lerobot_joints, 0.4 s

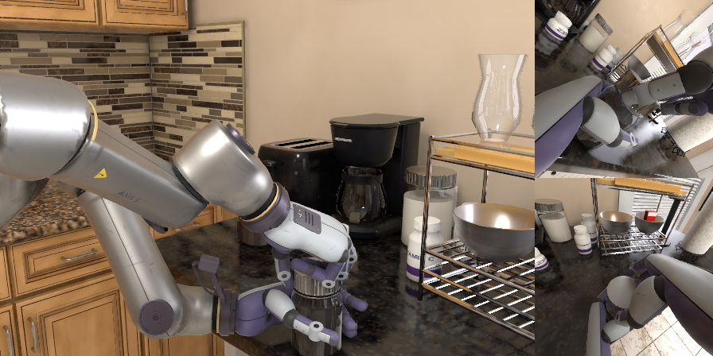R joints -28 25 107 -70 32 114, 591 -41 111, 19 41 -89, 89 -46 -3, 30, tips 11 20 136, 26 95 138, 5 38 88, -11 28 71. L joints -30 48 114 10 -61 64, 617 -78 55, 49 -87 -10, -87 -49 -1, 52, tips 14 -13 139, 26 -94 140, 5 -68 138, -15 -82 133. Camera 253 -624 413, 41 88 -23, 91 -42 0
{"right_j1.pos": -28.5, "right_j2.pos": 25.5, "right_j3.pos": 106.6, "right_j4.pos": -70.2, "right_j5.pos": 32.1, "right_j6.pos": 114.3, "right_grip.pos": 29, "right_thumb_x.pos": 10.8, "right_thumb_y.pos": 19.8, "right_thumb_z.pos": 136.2, "right_index_x.pos": 26.4, "right_index_y.pos": 94.5, "right_index_z.pos": 138.5, "right_middle_x.pos": 5.5, "right_middle_y.pos": 38.5, "right_middle_z.pos": 87.8, "right_ring_x.pos": -11.0, "right_ring_y.pos": 27.7, "right_ring_z.pos": 70.7, "left_j1.pos": -30.2, "left_j2.pos": 48.1, "left_j3.pos": 113.8, "left_j4.pos": 10.5, "left_j5.pos": -60.5, "left_j6.pos": 64.1, "left_grip.pos": 49, "left_thumb_x.pos": 14.4, "left_thumb_y.pos": -12.9, "left_thumb_z.pos": 139.0, "left_index_x.pos": 26.3, "left_index_y.pos": -93.8, "left_index_z.pos": 139.6, "left_middle_x.pos": 5.5, "left_middle_y.pos": -68.4, "left_middle_z.pos": 138.5, "left_ring_x.pos": -14.6, "left_ring_y.pos": -82.3, "left_ring_z.pos": 133.4}

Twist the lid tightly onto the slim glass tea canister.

{"right_j1.pos": -28.6, "right_j2.pos": 27.0, "right_j3.pos": 108.8, "right_j4.pos": -72.3, "right_j5.pos": 34.0, "right_j6.pos": 122.1, "right_grip.pos": 15, "right_thumb_x.pos": 18.7, "right_thumb_y.pos": 48.5, "right_thumb_z.pos": 129.7, "right_index_x.pos": 23.5, "right_index_y.pos": 64.3, "right_index_z.pos": 134.3, "right_middle_x.pos": 5.5, "right_middle_y.pos": 35.2, "right_middle_z.pos": 84.5, "right_ring_x.pos": -10.9, "right_ring_y.pos": 27.4, "right_ring_z.pos": 71.1, "left_j1.pos": -30.2, "left_j2.pos": 48.5, "left_j3.pos": 113.1, "left_j4.pos": 11.4, "left_j5.pos": -60.2, "left_j6.pos": 63.9, "left_grip.pos": 33, "left_thumb_x.pos": 16.4, "left_thumb_y.pos": -24.8, "left_thumb_z.pos": 139.0, "left_index_x.pos": 28.4, "left_index_y.pos": -91.0, "left_index_z.pos": 140.2, "left_middle_x.pos": 5.5, "left_middle_y.pos": -59.6, "left_middle_z.pos": 134.1, "left_ring_x.pos": -14.5, "left_ring_y.pos": -84.4, "left_ring_z.pos": 133.4}
